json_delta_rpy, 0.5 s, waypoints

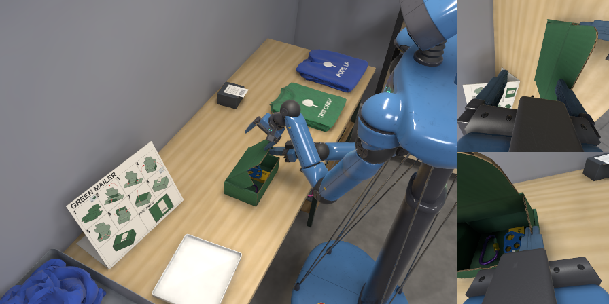R 499 -105 899, 92 1 -39, 1 -100 0, 2. L 532 2 1047, 54 1 -84, -84 0 -54, 94. Base. Camera 37 1213 2230, 33 -64 -70, -88 -47 1

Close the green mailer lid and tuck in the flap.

{"right": {"position": {"x": 0.0, "y": 0.2, "z": -0.1}, "rotation": {"roll": 0.2, "pitch": -0.1, "yaw": -0.1}, "grip": 0.00}, "left": {"position": {"x": -23.0, "y": 0.7, "z": -39.1}, "rotation": {"roll": -0.2, "pitch": -0.4, "yaw": 0.1}}, "base": {"forward": -0.1, "left": 0.0, "turn_left": 0.0}}
